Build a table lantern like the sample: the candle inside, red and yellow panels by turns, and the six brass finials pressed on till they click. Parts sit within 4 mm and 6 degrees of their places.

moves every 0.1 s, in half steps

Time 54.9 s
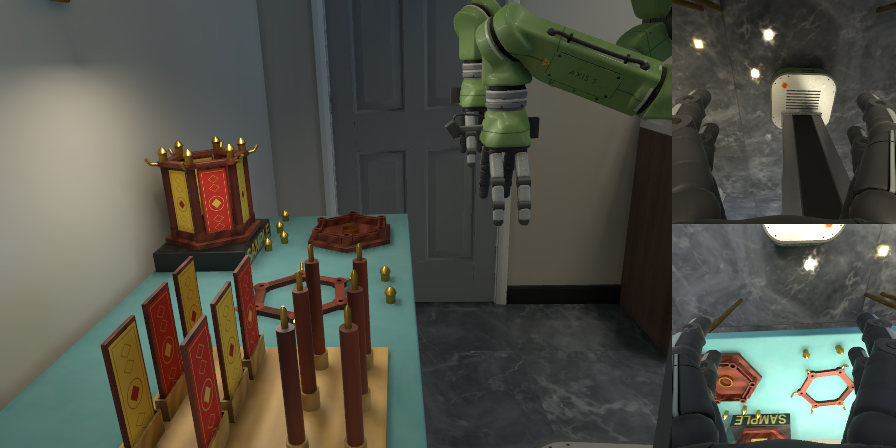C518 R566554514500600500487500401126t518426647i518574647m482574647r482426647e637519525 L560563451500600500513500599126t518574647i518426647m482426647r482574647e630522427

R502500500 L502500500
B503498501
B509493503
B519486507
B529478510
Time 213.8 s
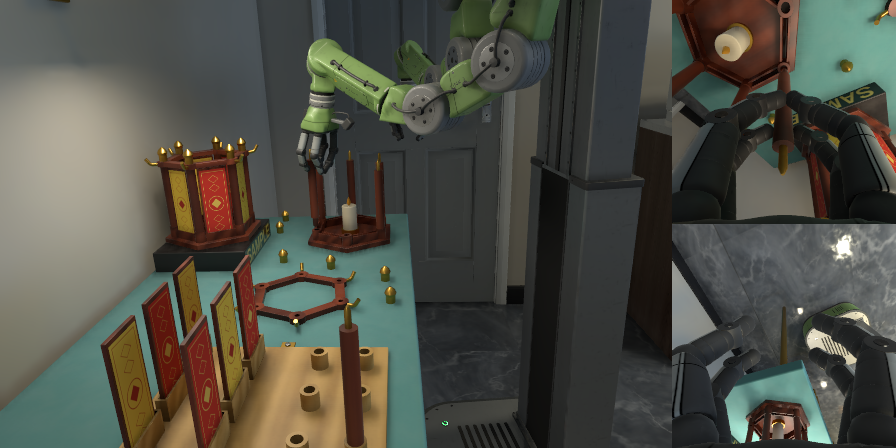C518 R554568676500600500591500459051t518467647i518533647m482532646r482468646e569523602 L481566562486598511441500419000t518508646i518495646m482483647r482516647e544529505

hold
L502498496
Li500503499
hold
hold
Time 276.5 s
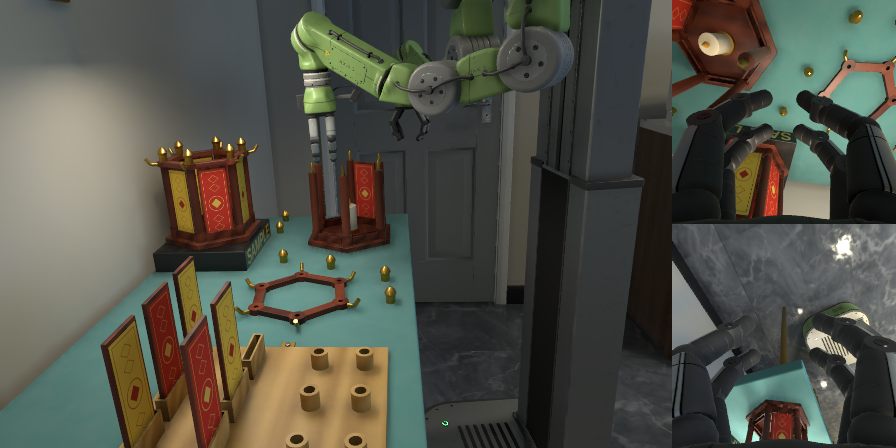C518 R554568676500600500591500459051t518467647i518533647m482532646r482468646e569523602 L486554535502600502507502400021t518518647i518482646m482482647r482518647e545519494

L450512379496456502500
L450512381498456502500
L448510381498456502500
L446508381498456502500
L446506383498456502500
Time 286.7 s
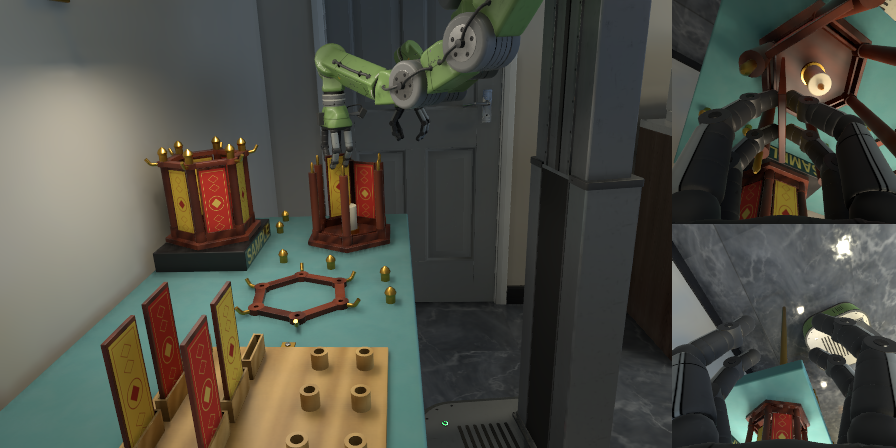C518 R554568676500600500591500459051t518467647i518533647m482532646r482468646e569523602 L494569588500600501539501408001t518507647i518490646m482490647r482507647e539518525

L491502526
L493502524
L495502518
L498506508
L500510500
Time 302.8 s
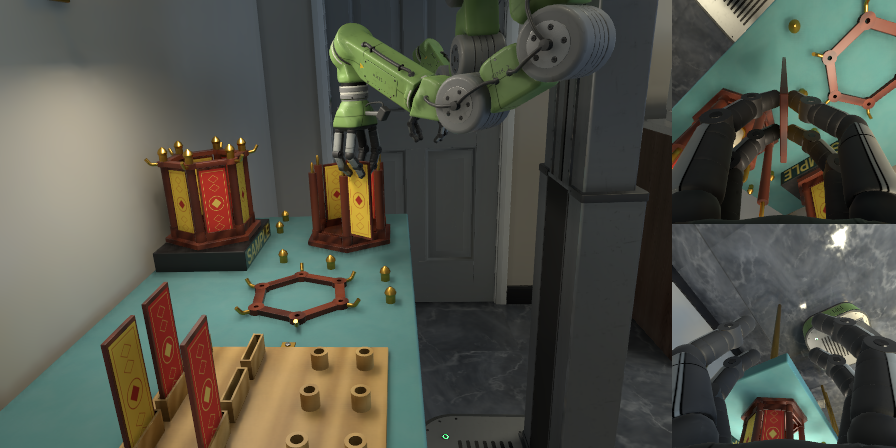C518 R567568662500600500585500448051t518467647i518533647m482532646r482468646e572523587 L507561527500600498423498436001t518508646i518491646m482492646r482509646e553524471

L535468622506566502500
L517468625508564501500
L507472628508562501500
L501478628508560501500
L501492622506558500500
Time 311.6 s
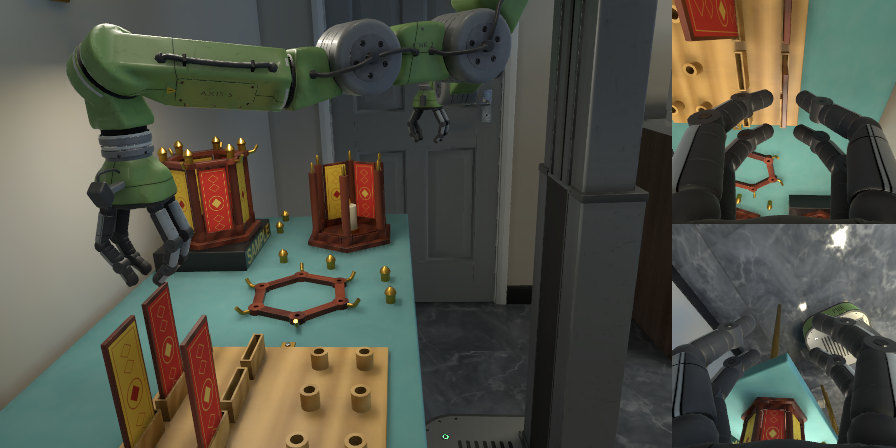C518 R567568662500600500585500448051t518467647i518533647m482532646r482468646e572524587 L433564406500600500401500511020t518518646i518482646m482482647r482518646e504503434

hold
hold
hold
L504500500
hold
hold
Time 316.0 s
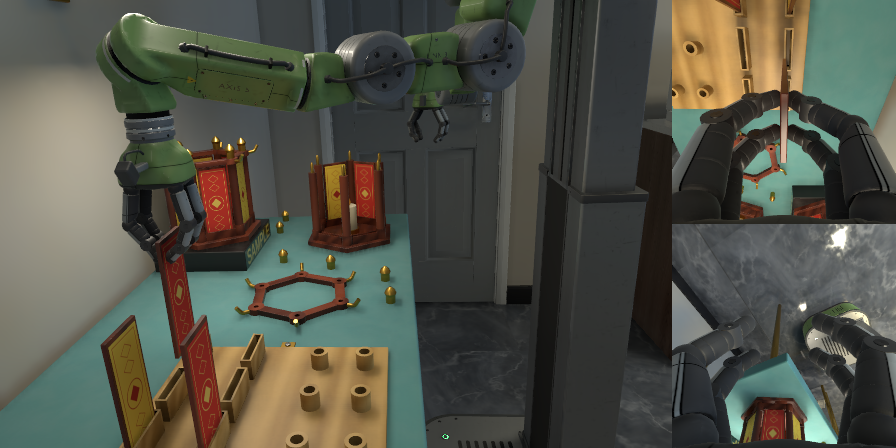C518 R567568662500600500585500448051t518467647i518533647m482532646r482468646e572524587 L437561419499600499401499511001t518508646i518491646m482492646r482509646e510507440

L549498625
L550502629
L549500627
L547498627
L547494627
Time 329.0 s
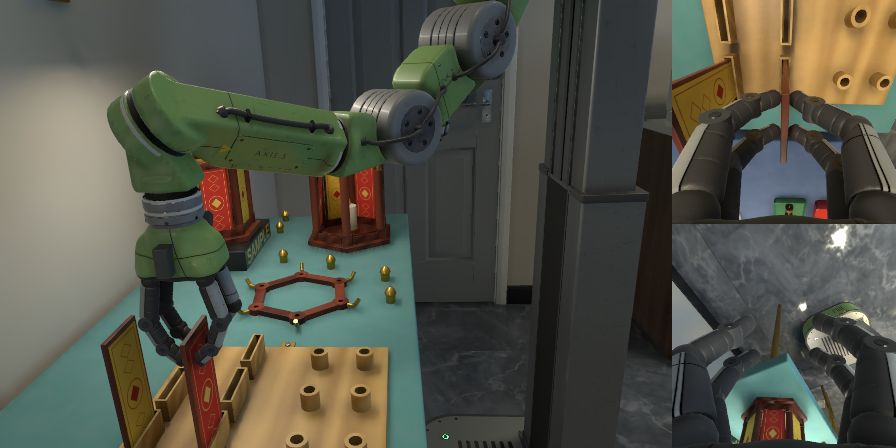C518 R567568662500600500585500448051t518467647i518533647m482532646r482468646e572524587 L452578380499600500599501489005t518511646i518490647m482490647r482511646e515525424

Lt500496500i500505500m500505500r500495500
Lt500501500i500501500m500501500r500499500
Lt500497498i500506497m500506497r500494497
Lt500493496i500511494m500511494r500490494
Lt500491496i500513494m500513494r500487494
L502496500m500512494
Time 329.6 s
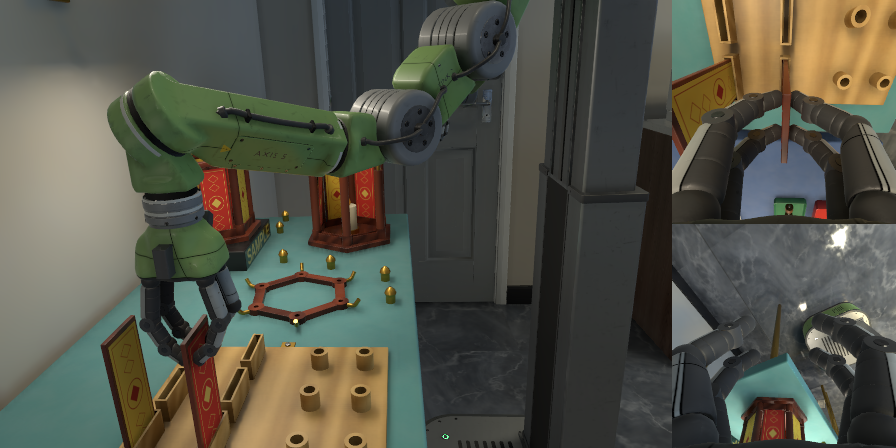C518 R567568662500600500585500448051t518467647i518533647m482532646r482468646e572524587 L452578380499600500599501489002t518510646i518492646m482492646r482510646e515525424

L504488500i500511495
L504476500
L502460500
L502448500
L502452500
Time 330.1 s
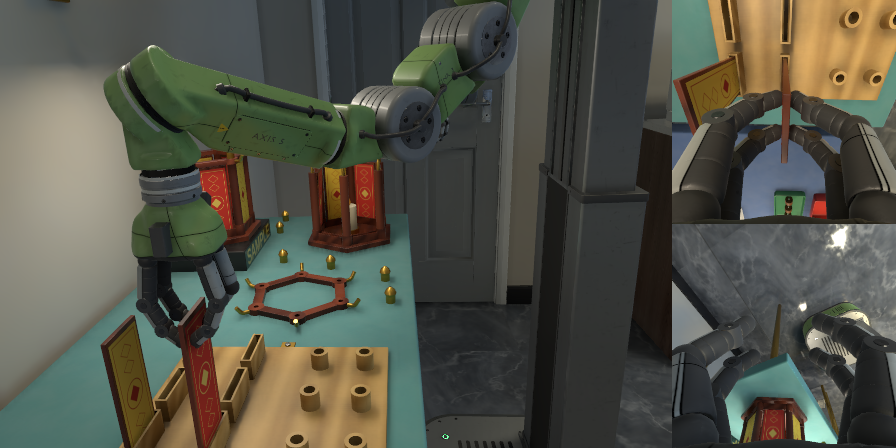C518 R567568662500600500585500448051t518467647i518533647m482532646r482468646e572524587 L453570380499600500599501489001t518510646i518492646m482492646r482510646e515524423

L502466500
hold
L502494500
L502498500
hold
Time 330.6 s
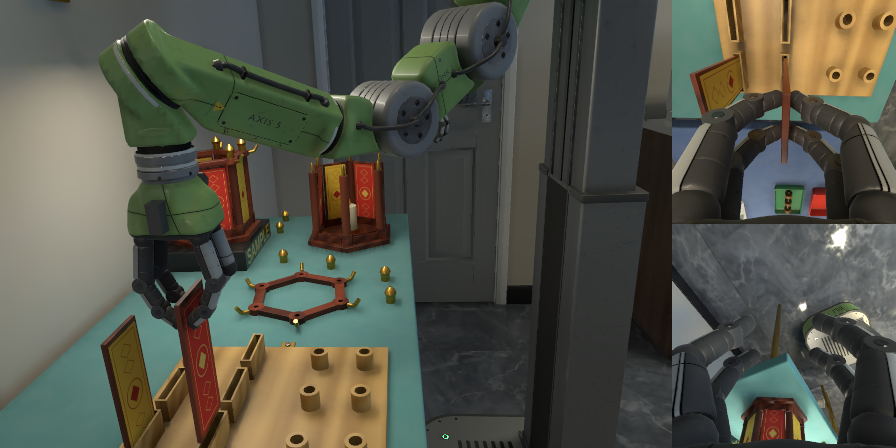C518 R567568662500600500585500448051t518467647i518533647m482532646r482468646e572524587 L453566380499600500599501489001t518510646i518492646m482492646r482510646e514523423

L502496502
L505486508500502500500
L507474518500504500500
L516472549500508500500
L524480582500514500500
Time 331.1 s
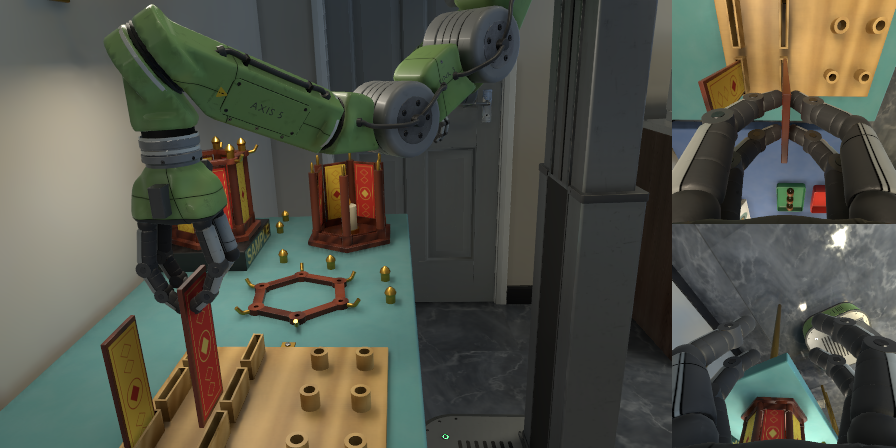C518 R567568662500600500585500448051t518467647i518533647m482532646r482468646e572524587 L454562384499600500599501486001t518510646i518492646m482492646r482510646e515523425

L530494610500518500500
L535502622502522498500
L537506626502522498500
L537506626502522498500
L537504626502522498500
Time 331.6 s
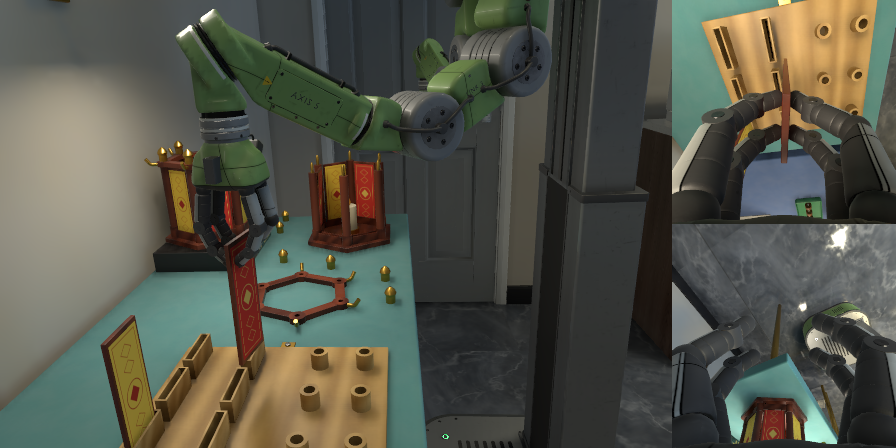C518 R567568662500600500585500448051t518467647i518533647m482532646r482468646e572524587 L462562414499600499595501469001t518510646i518492646m482492646r482510646e528528443

L539500625502524498500
L539498623502524498500
L541498623502522500500
L543500623502522500500
L543502623502522498500
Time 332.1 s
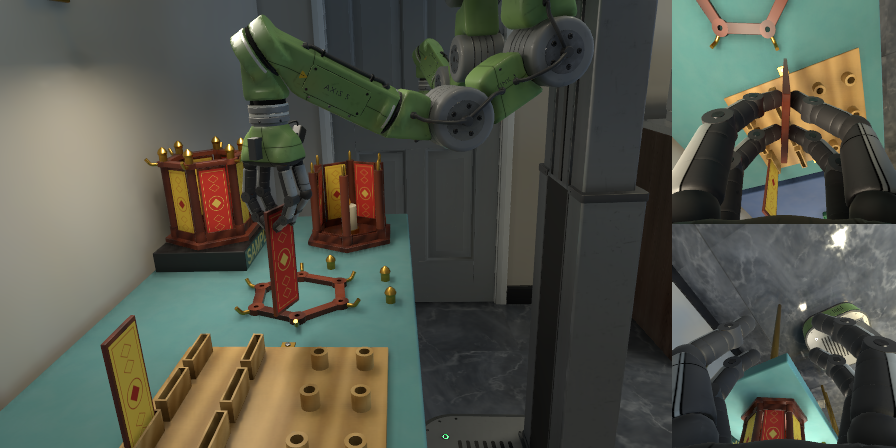C518 R567568662500600500585500448051t518467647i518533647m482532646r482468646e572524587 L472562446499600499587500450001t518510646i518492646m482492646r482510646e543528455

L543506623500522498500
L541510623502522500500
L539514623502522500500
L539514623502522498500
L543512623502522498500
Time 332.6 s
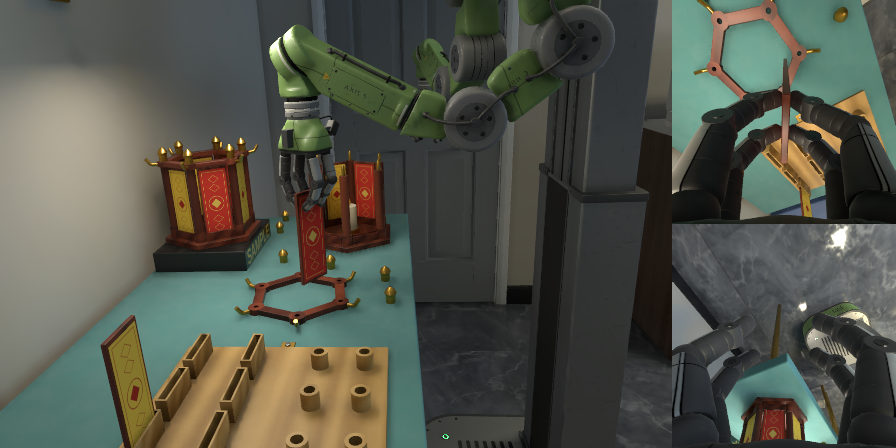C518 R567568662500600500585500448051t518467647i518533647m482532646r482468646e572524587 L482564478499600499575500434001t518510646i518492646m482492646r482510646e551530461

L547508621502522500500
L553502618502524500500
L561494616502524500500
L566488611502524500500
L572490607502522500500
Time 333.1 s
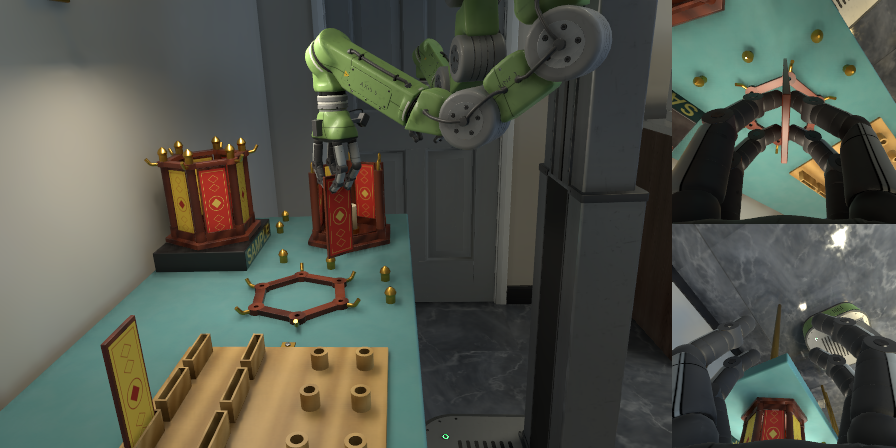C518 R567568662500600500585500448051t518467647i518533647m482532646r482468646e572524587 L495564509499600498560499420001t518510646i518492646m482492646r482510646e553529466

L572496609502522500500
L568506609502524498500
L558518612502522498500
L546526611502520498500
L525524596502514498500
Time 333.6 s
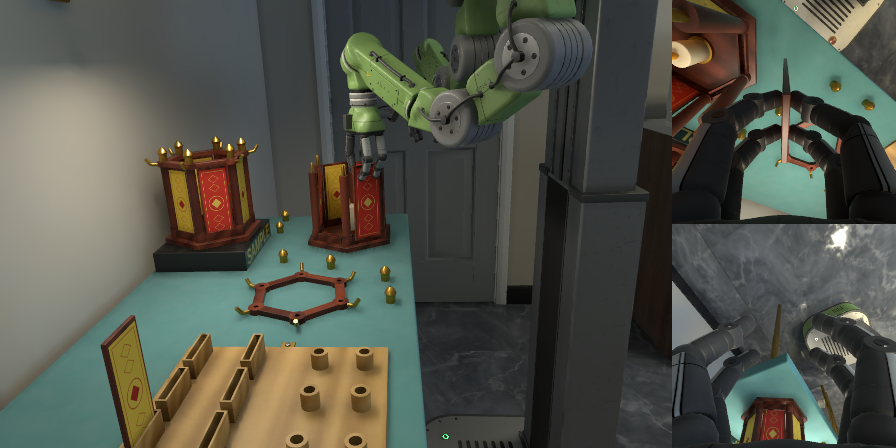C518 R567568662500600500585500448051t518467647i518533647m482532646r482468646e572524587 L511567537499600498544499410001t518510646i518492646m482492646r482510646e551531478

L508516578504510498500
L499508546
L499500518
L500498502
hold
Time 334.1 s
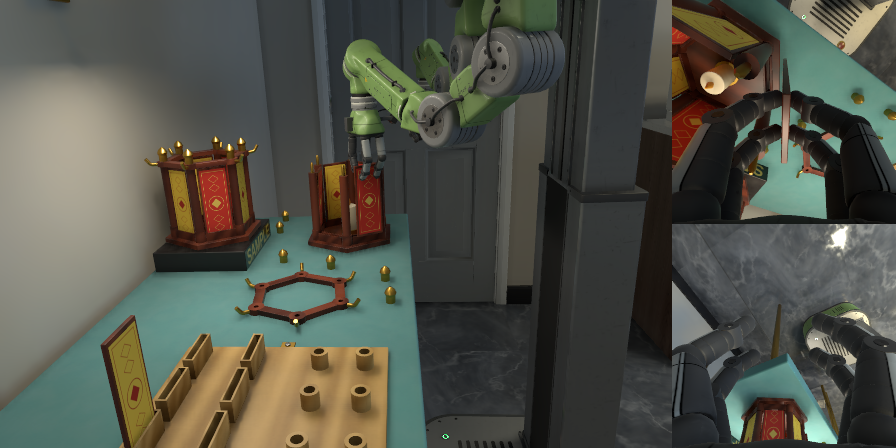C518 R567568662500600500585500448051t518467647i518533647m482532646r482468646e572524587 L511569549500600499540499408001t518510646i518492646m482492646r482510646e548532486

hold
hold
L498500506
L493500515
L490500523e490490525
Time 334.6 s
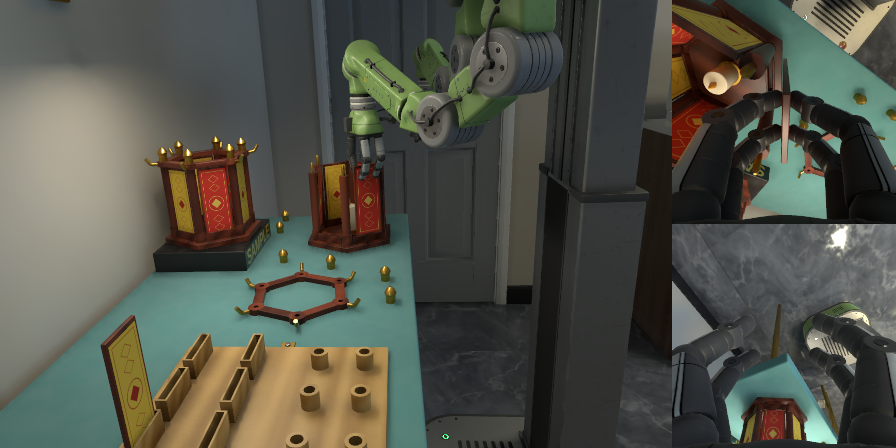C518 R567568662500600500585500448051t518467647i518533647m482532646r482468646e572524587 L511569550500600500540500408001t518510646i518492646m482492646r482510646e547532488

L488502529e488486527
L490502527e490486525
L493504519e493492519
L497506508e497498510
L500512500e500504504
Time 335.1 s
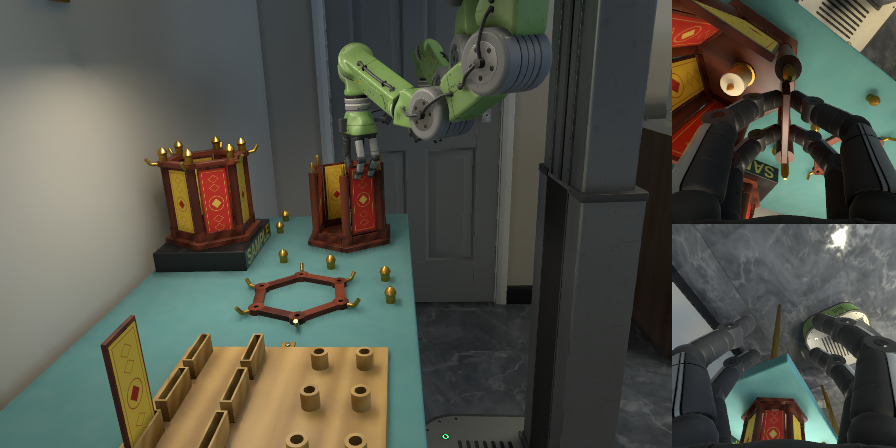C518 R567568662500600500585500448051t518467647i518533647m482532646r482468646e572524587 L508570556500600499540499408001t518510646i518492646m482492646r482510646e545530492

L502520496e502508498
L502526496
L502522498
L502516498
hold
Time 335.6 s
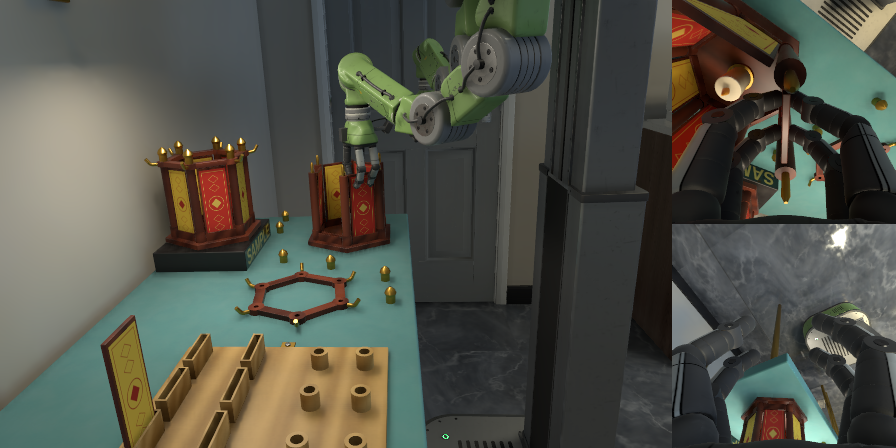C518 R567568662500600500585500448051t518467647i518533647m482532646r482468646e572524587 L508576556500600500540500408001t518510646i518492646m482492646r482510646e545532491

L502502498
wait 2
Lt500494497i500509496m500508496r500491496
Lt500498499i500503499m500503499r500497499
Lt500501500i500499500m500499500r500501500
Lt500501500i500499500m500499500
Lt500502500i500498500m500498500r500502500
Lt500503500i500498500m500498500r500502500
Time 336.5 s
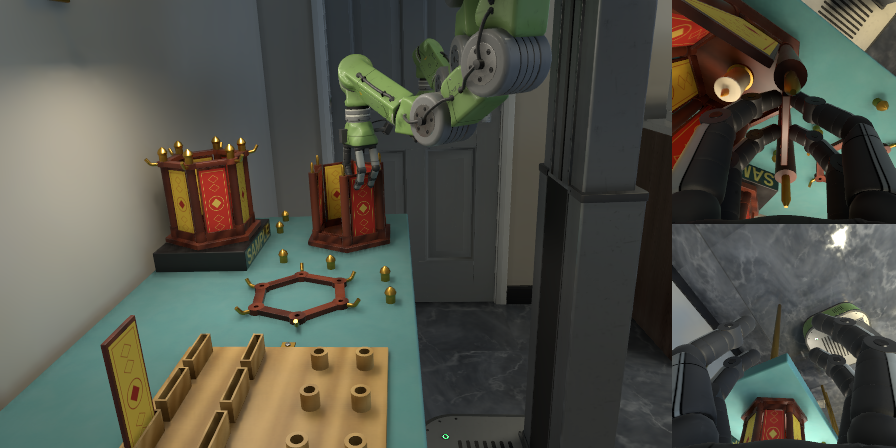C518 R567568662500600500585500448051t518467647i518533647m482532646r482468646e572524587 L508576556500600500540500408005t518511646i518490646m482490646r482511646e545532491

Lt500506500i500492500m500493500r500506500
Lm500493500
Lm500494500
hold
L502496498t500501500
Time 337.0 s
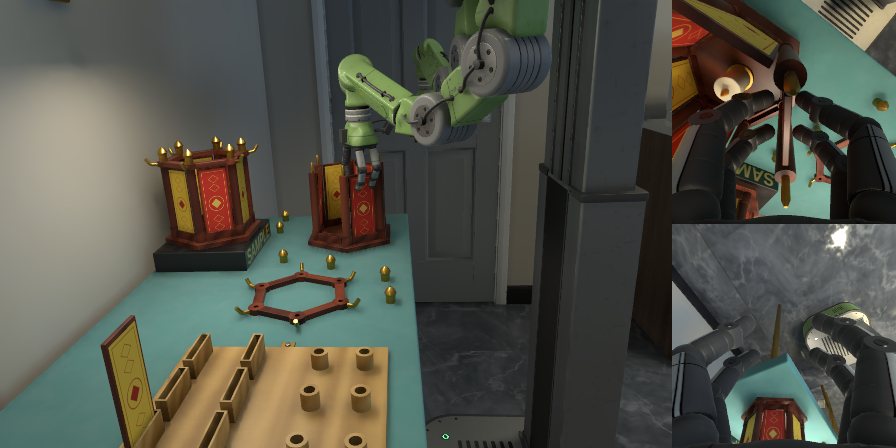C518 R567568662500600500585500448051t518467647i518533647m482532646r482468646e572524587 L508576556500600500540500408019t518517646i518483646m482483646r482517646e545532491

L502482498i500499500m500499500
L502462498t500501500
L502436498t500500501r500501500
L500418496
L495420484500498500500
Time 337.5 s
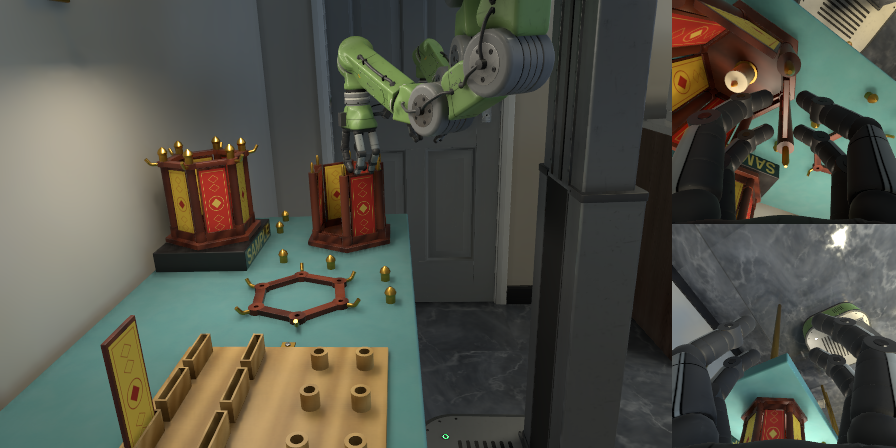C518 R567568662500600500585500448051t518467647i518533647m482532646r482468646e572524587 L508564556500600500540500408020t518518647i518482646m482482646r482518646e544527493

L487436465498494502500
L471460432498488502500
L457480401496484502500
L447498382496480504500
L445506378496480504500
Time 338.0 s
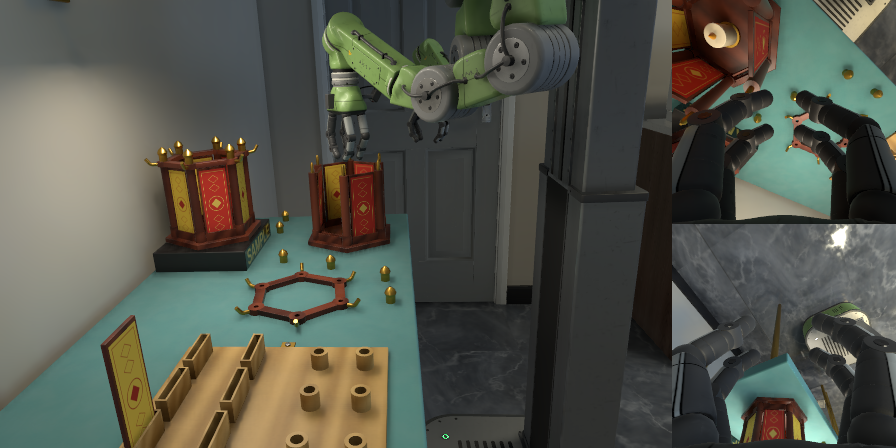C518 R567568662500600500585500448051t518467647i518533647m482532646r482468646e572524587 L499555538498600499550500414020t518518647i518482646m482482646r482518646e545521482

L443512376496480504500
L445512376494478506500
L447510376494478506500
L447508376494478504500
L447506374494478504500
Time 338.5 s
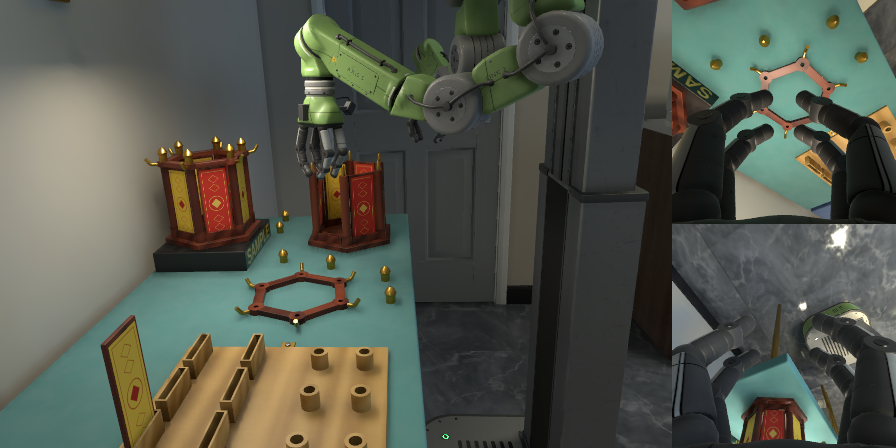C518 R567568662500600500585500448051t518467647i518533647m482532646r482468646e572524587 L484557506494600496566500424020t518518647i518482646m482482646r482518646e547524469

L446504372494478504500
L448500371496478504500
L449500373496478502500
L447500374496478502500
L447500374496478502500
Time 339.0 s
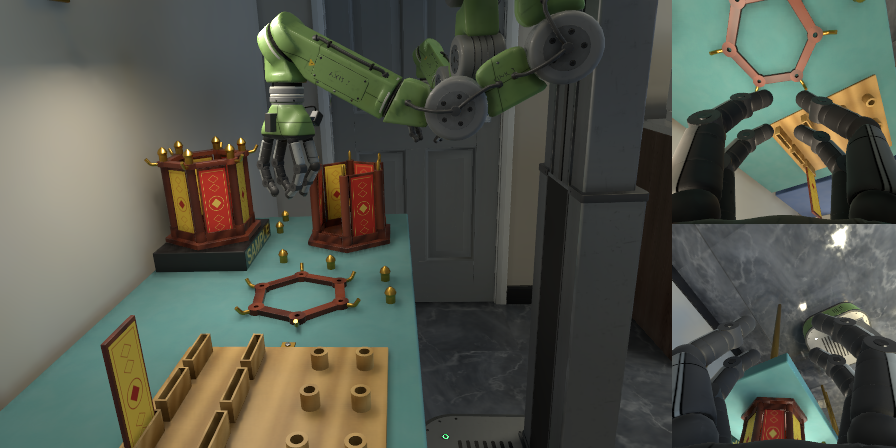C518 R567568662500600500585500448051t518467647i518533647m482532646r482468646e572524587 L471558474494599492579500439020t518518647i518482646m482482646r482518646e544525463

L447500374496478502500
L446502372496478502500
L446504372494478502500
L446508372494478504500
L445510374494478504500
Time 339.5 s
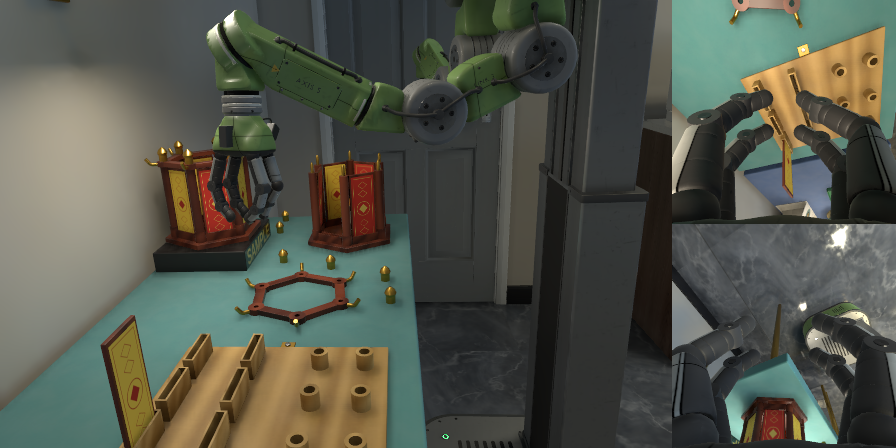C518 R567568662500600500585500448051t518467647i518533647m482532646r482468646e572524587 L457559442495599488590500455020t518518647i518482646m482482646r482518646e531525455

L445510374494478504500
L445508374494478502500
L445506374494478502500
L445500376494480504500
L445494374494480504500
